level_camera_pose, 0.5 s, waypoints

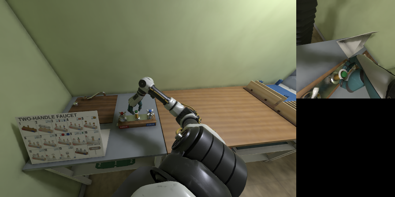R -87 544 463, 0 100 0, -85 0 -52, 30, tips 15 24 124, 24 70 125, 7 69 125, -10 43 56, -22 41 51. Base. Head -48 42. Camera 689, 0 67 74, 100 0 0
R478636366500600500415500448030t500500500i500500500m500500500r500500500l500500500 B500500500 E500500

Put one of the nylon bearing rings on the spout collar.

R478637366500600500415500448015t501507499i499496500m500497499r500499500l500500501 E501500
